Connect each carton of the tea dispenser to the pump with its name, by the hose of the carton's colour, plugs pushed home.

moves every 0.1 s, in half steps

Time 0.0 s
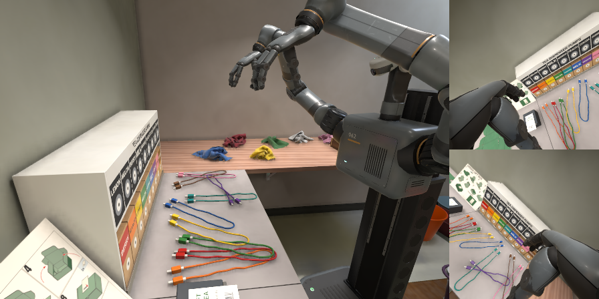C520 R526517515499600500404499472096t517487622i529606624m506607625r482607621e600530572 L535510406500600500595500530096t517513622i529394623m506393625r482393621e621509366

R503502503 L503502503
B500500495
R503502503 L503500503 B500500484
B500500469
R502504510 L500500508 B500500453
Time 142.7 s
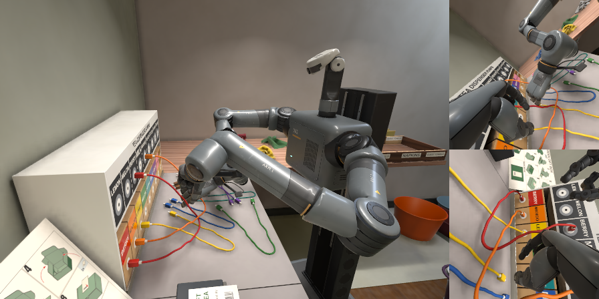C520 R467621445440571536434481427012t517526624i525566625m506544575r487540567e501562536 L478590406479596518530524407013t517474624i525433625m506456575r487460567e572574356

R453574536500498506500e499528486
R463554531e499522486
R475528518
R488514510
hold
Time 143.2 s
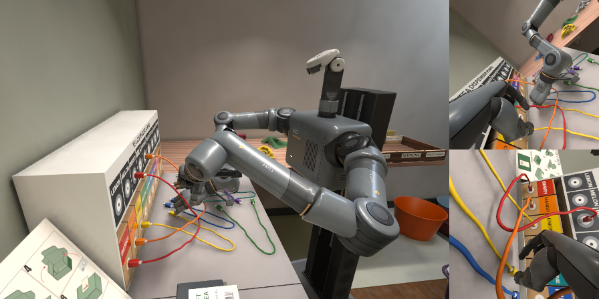C520 R460631450439570536434480427012t517526624i525566625m506544575r487540567e502567539 L478590406479596518530524407013t517474624i525433625m506456575r487460567e572575356

L500502503
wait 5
R500500503
hold
hold
hold
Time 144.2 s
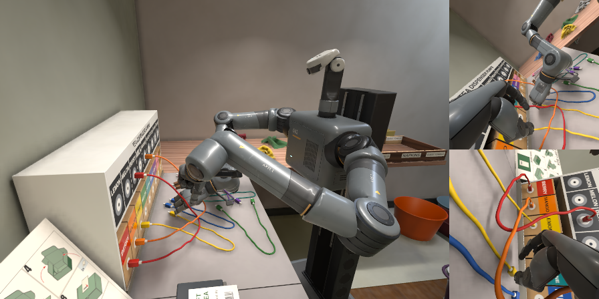C520 R461630450439570536435480427012t517526624i525566625m506544575r487540567e502567539 L478590406479596518530524407013t517474624i525433625m506456575r487460567e572575356

R483510509
R468518517499498499500
R464522518
R471524517
R482524511499500501500
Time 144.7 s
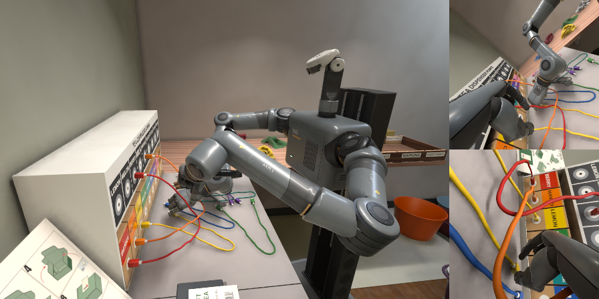C520 R454634453439571535435480427012t517526624i525566625m506544575r487540567e502568541 L478590406479596518530524407013t517474624i525433625m506456575r487460567e572575356

R490520507
R496514504
hold
hold
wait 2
R500508503t500505500i500494500
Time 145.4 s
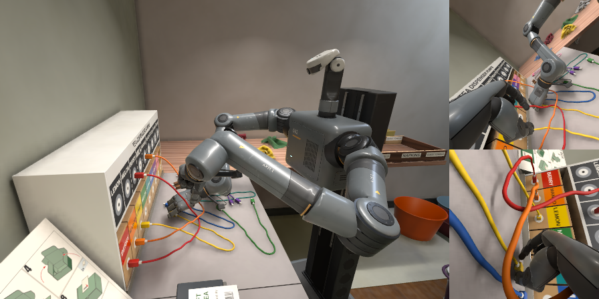C520 R453637453438571535435480427012t517526624i525566625m506544575r487540567e502570541 L478590406479596518530524407013t517474624i525433625m506456575r487460567e572575356

R500510503
R500510503t500505500i500493500
Rt501505500i500493499
R497506503i499493499
Rt501502499i500495498
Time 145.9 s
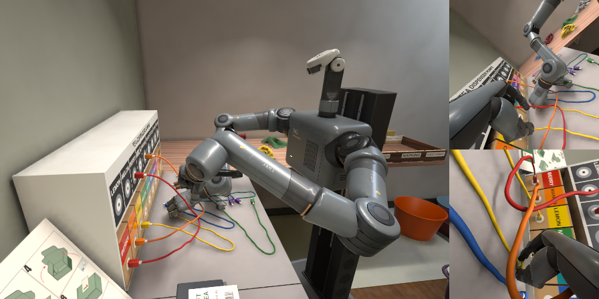C520 R453637453438570535435479427004t516531624i525559626m506544575r487540567e502570541 L478590406479596518530524407013t517474624i525433625m506456575r487460567e572575356

Rt501509497i499489496m500500498r500500498
Rt502516495i498483493m500500497r500500497
Rt503518494i499482492m500500497
Ri498482492m500500497r500500497
R500504503m500500497r500500497 L500506506500502500500
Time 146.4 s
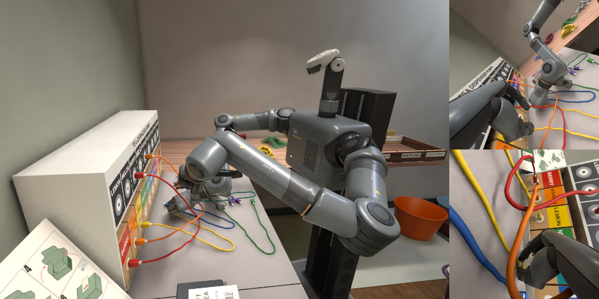C520 R453638453438570535435479427001t515533623i524558625m506544571r487540563e502570541 L478590406479596518530524407013t517474624i525433625m506456575r487460567e572575356

R503486500m500500497r500500497e493484472 L512522514499508501500
R508464494m500500497r500500497 L531542523499516504500
R523442484500498497500t505515495i499483493m500500497r500500497 L553558525499522507500
R544432473500494494500t504510497i499489496m500500497 L570566522499524507500
R564432464498492493500t504507498i499491497m500500497r500501498 L581566518499526507500
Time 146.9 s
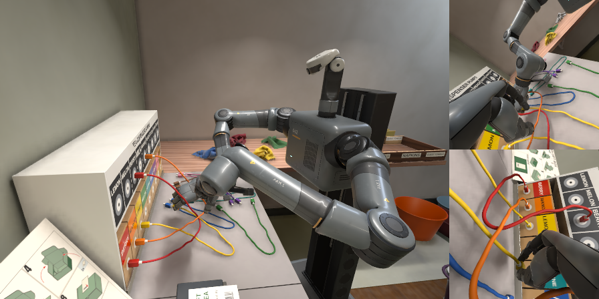C520 R460625448439572533437481425002t515533623i524558625m506544566r487540559e502564541 L491603411477595521512524404013t517474624i525433625m506456575r487460567e580580354

R576438459498490493500m500500497r500501498 L587564515500528508500
R578438458500488492500i499491497m500501498e491466445 L584562518501532514500e589512484
R572432455500488492500r500501499e491458439 L577556526502538518500
R558420453500488492500t502509498i499490497 L552538541504542523500
R541414453498486490500t502508498i499491497r500501499 L525522556505544527500
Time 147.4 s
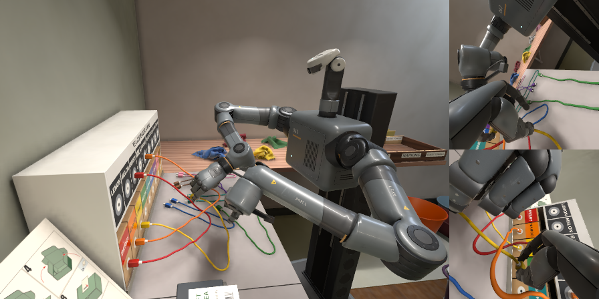C520 R479605435441577526444485418003t516532623i524558625m506545563r487542557e501555536 L509616419469590531475524406013t517474624i525433625m506456575r487460567e594585353

R515406457498484490500 L504520578507542528500
R496402458500482492500e502448450 L493522595509538528500
R480406451498482493500e504450443 L491526604511532526500
R471414440496482496500t502510498i499491497e503460432 L488530604509528525500
R466432425496482499500t502511497i499489496e503472415 L484538597512524525500
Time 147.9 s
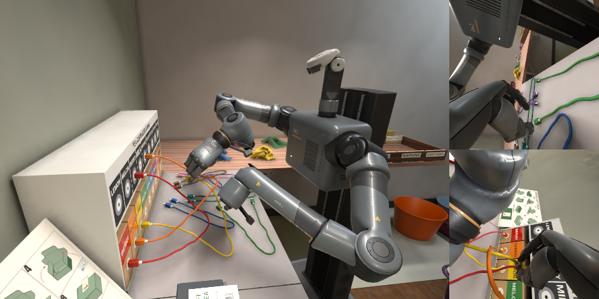C520 R476581420443580515457487410003t516532623i524558625m506545563r486542556e502544532 L508622444461578550441521422013t517474624i525433625m506456575r487460567e583598361

R463452414499482501500t503513496i499487495 L479544587514520524500
R461472404499482504500t504515496i499485494 L477546569508512515500
R461484398497484506500t504516495i499483493 L479540549
R460498400495484509500t504518494i498482492 L487526526
R457506402495484512500e528512379
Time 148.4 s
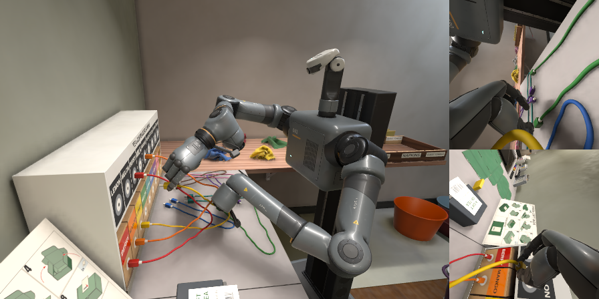C520 R466575393438578505472484405002t514533623i524557625m506545563r486542556e503543512 L503631458458571556434519427013t517474624i525433625m506456575r487460567e576607370

R447510413496486516500 L499502501500500500500
R441510429495488517500t506518494
R440510455496492513500
R447508481497496506500 L499502504
R466504496
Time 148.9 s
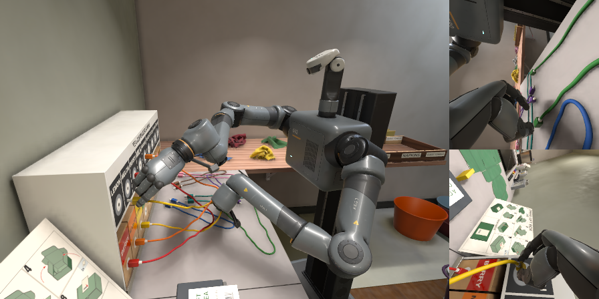C520 R452576378431573499481481404002t514533623i524557625m506545564r486542556e508548495 L503631458458571556434519427013t517474624i525433625m506456575r487460567e576607370

R486504503
Rt506515496i499485494
Rt506509498i499490497
Rt506508498i499492497
hold
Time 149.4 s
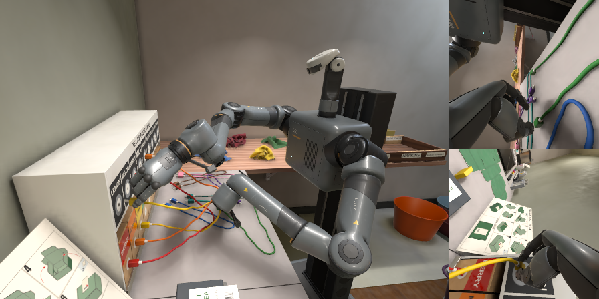C520 R450576378431572499481480404003t516532623i524558625m506545563r486542556e508548495 L503631458458571556434519427013t517474624i525433625m506456575r487460567e576607370

Rt503509498
hold
R499504504
R495504506501496493500
R493506507502490486500
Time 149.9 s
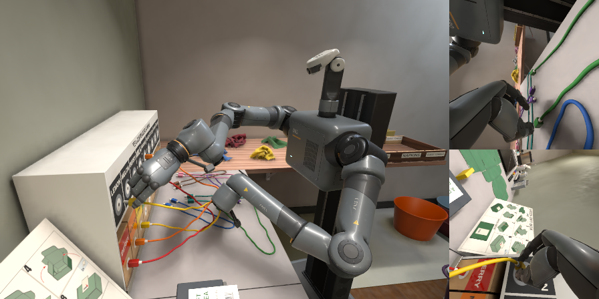C520 R450577378433574498482482403004t516531624i524558625m506545563r486542556e508548494 L503631458458571556434519427013t517474624i525433625m506456575r487460567e576607370

R493506507501488482500
R492506509501490484500t503511497i499490497
R492504506501494490500t503513496i499488496
R490504505t503511497i499490497
R490502505t502509498i499492497
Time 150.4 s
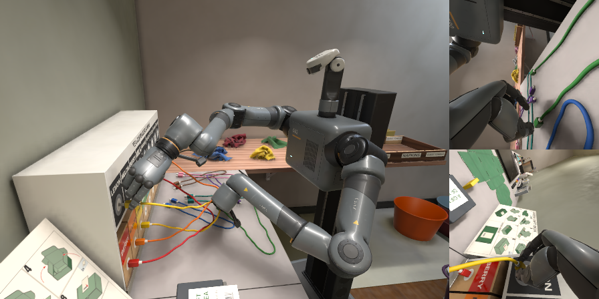C520 R447578378441580495487484402003t516532623i524558625m506545564r486542556e509548493 L503631458458571556434519427013t517474624i525433625m506456575r487460567e576607370

R489502506t503509498
R492502506
R490502507t503510497i499491497
Rt502512496i499489496
Rt502514495i499488495
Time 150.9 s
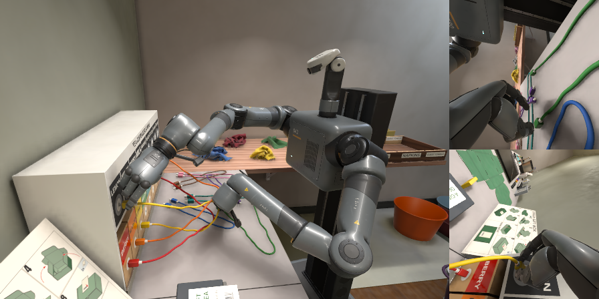C520 R445577377441581495487484402004t517531623i524557625m506545563r486542556e510549491 L503630458458571556434519427013t517474624i525433625m506456575r487460567e576607370

Rt502516495i499486494
Rt502518495i499485494
Rt502520494i498484493
hold
Rt503522492i498481491
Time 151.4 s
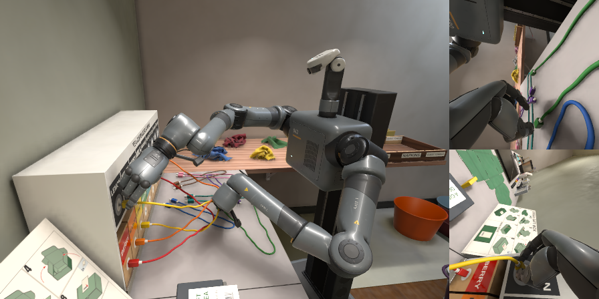C520 R445577377441581495487484402003t516532623i524557625m506545563r486542556e510549491 L503630458458571556434519427013t517474624i525433625m506456575r487460567e576607370

R493504507499502507500t504525491i498478490
R492504509498500514500t504525490
R486506509498492517500e513504477
R478506512498484514500e512504478
R472504512497480509500
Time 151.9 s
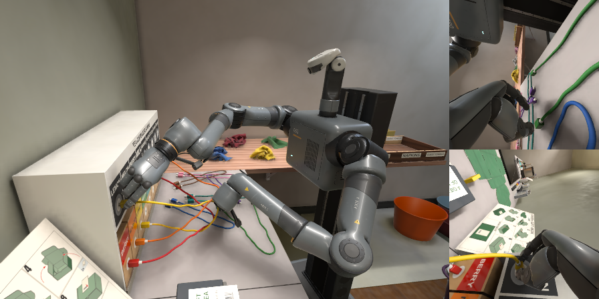C520 R444577377434574490494482402002t516532623i524557625m506545563r486542556e508549494 L503630458458571556434518427013t517474624i525433625m506456575r487460567e576607370

R466508513499482504500t503524491i498477488
R462508514499486501500
R462508514499490501500
hold
R468510514 L490508502
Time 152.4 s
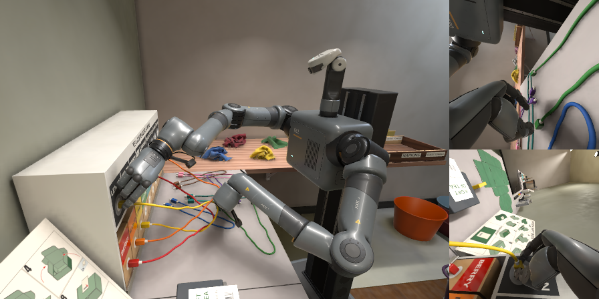C520 R443577377435574481507481402003t520531623i524556624m506545563r486542556e508550495 L504630458458571556434518427013t517474624i525433625m506456575r487460567e576607370

R485506513500516503500
R497506509500528503500
R502504507500528503500
R504502507500520500500
R504500507500510500500
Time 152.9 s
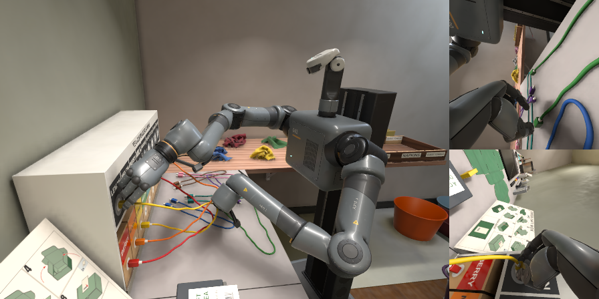C520 R443578377433574493490481402002t516532623i524557624m506545563r486542556e508549494 L503631458458571556434519428013t517474624i525433625m506456575r487460567e575607370

Rt505524491i498477489
hold
hold
Rt503512496i499488495 L492514514
Rt499500500i500499500 L484526526500498500500
Rt500499500i500501500 L483532530500496500500
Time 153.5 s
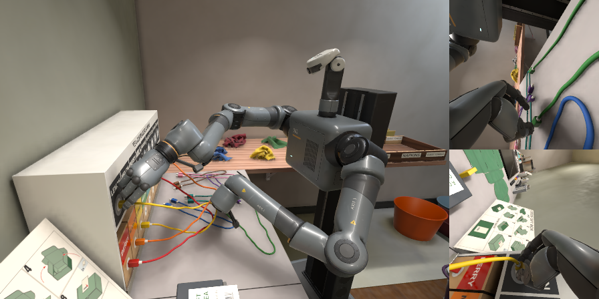C520 R444578377432573494489481402003t515531623i524557624m506545563r486542556e509549493 L502632459458571556434519428013t517474624i525433625m506456575r487460567e574608372

R503500508t500499500i500501500 L484530526
R513496509t500499500i500502500e520490467 L489526517499498499500
R526488513t500497500 L493522510
R537480518t501495500i501507499m500499504r500499504 L497514506
R541476530t501497500i501507499m500500506r500498506 L500506503
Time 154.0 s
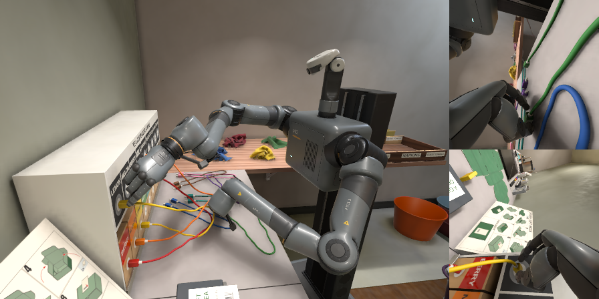C520 R448574379432573494489481402009t515528623i525562625m506545564r487542557e507546497 L499639464458572555435519426013t516474624i525433625m506456575r487460567e572610376

R532476557m500500506r500497507
R519478586501500499500i500502501m500500506r500499506
R504484605503500497500t501500501m500499505r500500504e490474564 Lt502500500
R494488615m500499504r500501503
R491490618504500496500
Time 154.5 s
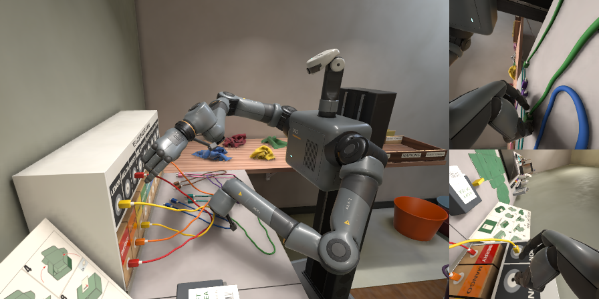C520 R453568400432573494489482402013t516526624i525567625m506544574r487540566e503540521 L499639464457572555435519426012t516474623i525433625m506456575r487460567e573610375

R491492618r500500501 Lt502500500
R490492616504500496500
R487490616506500497500e515478560 Lt503500500
R484488614506502497500e520474554
R481488614506504497500e523476549
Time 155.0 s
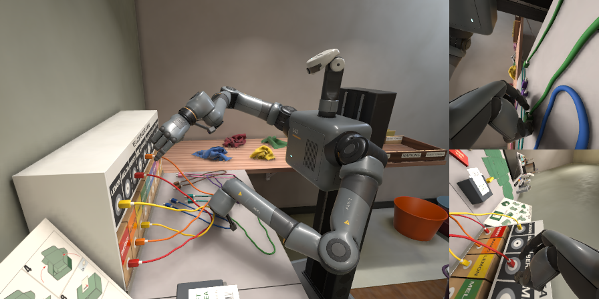C520 R450565430433574497489486402013t517526624i525567625m506543574r487540567e507537548 L499639464457572555435518426012t516474623i525433625m506456575r487460567e573610375

R479488611506504497500
R477490607507504498500
R481494588507504498500 Lt503501501
R487498567
R491500539504502498500
